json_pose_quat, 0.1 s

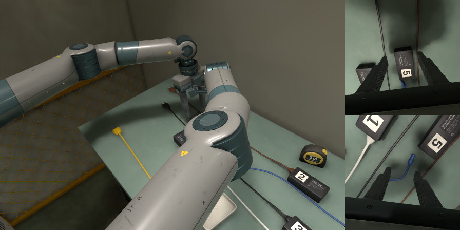R 747 70 39, 3 -7 -100, 92 40 0, 55. L 769 228 64, 0 -12 -99, 100 -3 0, 71. Camera 297 -308 663, 42 63 -65, 77 -63 -11
{"right": {"position": [0.747, 0.070, 0.039], "rotation": [0.032, 0.549, 0.835, -0.019], "gripper": 0.055}, "left": {"position": [0.769, 0.228, 0.064], "rotation": [0.043, 0.718, 0.693, -0.044], "gripper": 0.071}}

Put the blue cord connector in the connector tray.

{"right": {"position": [0.743, 0.080, 0.061], "rotation": [0.018, 0.549, 0.835, -0.009], "gripper": 0.068}, "left": {"position": [0.753, 0.251, 0.104], "rotation": [0.043, 0.718, 0.693, -0.046]}}
